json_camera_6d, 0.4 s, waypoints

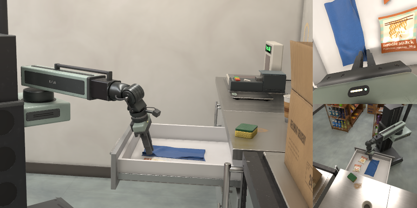R -28 188 1841, 24 88 40, -19 45 -87, 14. Camera 593, 3 -98 -21
{"arm": {"position": [-0.028, 0.188, 1.841], "rotation": [0.953, -0.133, -0.272, -0.187, 0.449, -0.874], "gripper": 0.014}}

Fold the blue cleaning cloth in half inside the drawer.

{"arm": {"position": [0.129, 0.190, 1.854], "rotation": [0.978, 0.011, -0.207, -0.182, 0.519, -0.835], "gripper": 0.014}}
